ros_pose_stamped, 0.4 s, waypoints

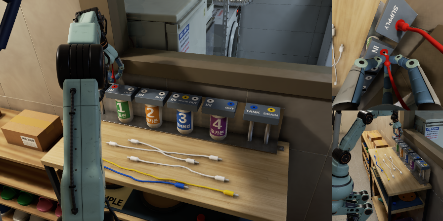R 584 260 193, 28 -1 -96, 96 -1 28, 10, tips 0 -14 146, 10 6 145, -12 7 146. Base. Camera -277 -303 718, 76 31 -57, 34 -94 -5
pose: {position: {x: 0.5837, y: 0.2597, z: 0.1930}, orientation: {x: 0.704, y: 0.696, z: 0.099, w: 0.103}}
gripper: {position: 0.0097}
thumb: {thumb_x: 0.0000, thumb_y: -0.0137, thumb_z: 0.1461}
index: {index_x: 0.0099, index_y: 0.0058, index_z: 0.1451}
middle: {middle_x: -0.0116, middle_y: 0.0066, middle_z: 0.1456}
base: {forward: 0.0000, left: 0.0000, turn_left: 0.000}

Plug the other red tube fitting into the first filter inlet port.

pose: {position: {x: 0.5824, y: 0.2618, z: 0.1932}, orientation: {x: 0.701, y: 0.701, z: 0.060, w: 0.117}}
gripper: {position: 0.0000}
thumb: {thumb_x: 0.0000, thumb_y: -0.0007, thumb_z: 0.1391}
index: {index_x: -0.0031, index_y: -0.0022, index_z: 0.1371}
middle: {middle_x: 0.0026, middle_y: -0.0032, middle_z: 0.1366}
base: {forward: -0.0001, left: 0.0000, turn_left: 0.000}
